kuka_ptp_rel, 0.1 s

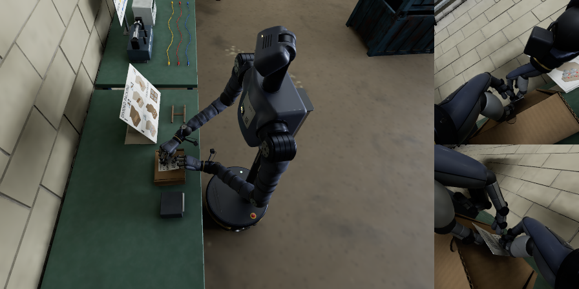R joints 4 17 -30 83 -65 16 79, 519 -32 73, 50 47 -73, 54 49 69, 0, tips 16 50 121, 26 52 126, 7 54 126, -10 42 59, -21 41 53. L joints 2 17 -61 82 -109 -50 129, 449 -16 92, 83 -28 -49, -48 8 -87, 19, tips 15 -28 124, 23 -62 125, 6 -62 125, -10 -40 64, -21 -39 56. Torso joints 923. Base. Camera 427 611 1284, -16 -50 -85, -98 20 7

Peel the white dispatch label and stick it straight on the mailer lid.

R: PTP_REL {A1 0.00, A2 -0.01, A3 0.04, A4 -0.04, A5 0.02, A6 0.05, A7 -0.02}
L: GRIP(19.9)
L: SET_thumb({thumb_x 0.2, thumb_y -1.2, thumb_z -0.5})
